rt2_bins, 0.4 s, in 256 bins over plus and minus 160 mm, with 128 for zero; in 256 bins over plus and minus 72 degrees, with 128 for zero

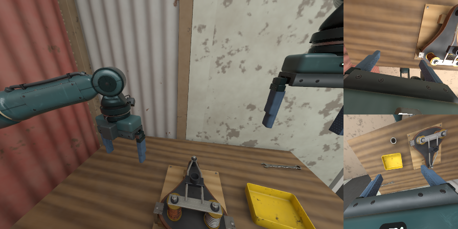R 367 -195 357, 0 0 -100, 5 100 0, 104. L 373 205 218, 1 0 -100, -15 -99 0, 107. Base. Camera 120 16 465, 90 17 -40, 18 -98 0

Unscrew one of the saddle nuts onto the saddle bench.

0 123 147 104 129 128 62 148 128 128 98 128 128 101 142 128 128 128
